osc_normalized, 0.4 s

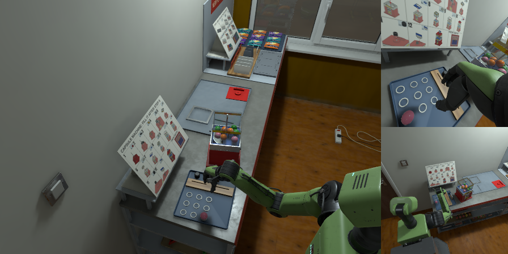R 527 -305 156, 7 14 -99, 63 -77 -6, 46, tips 15 16 125, 24 78 126, 6 77 126, -10 40 66. Base. Camera 335 426 1210, 26 -69 -67, -94 -34 -2

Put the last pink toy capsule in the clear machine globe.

[-0.020, 0.369, -0.351, 0.146, -0.035, 0.183, 0.04, 0.000, 0.000, 0.000, 0.000, 0.000, 0.000, 0.000, 0.000, 0.000, 0.000, 0.000, 0.000, 0.000, 0.000, 0.000]
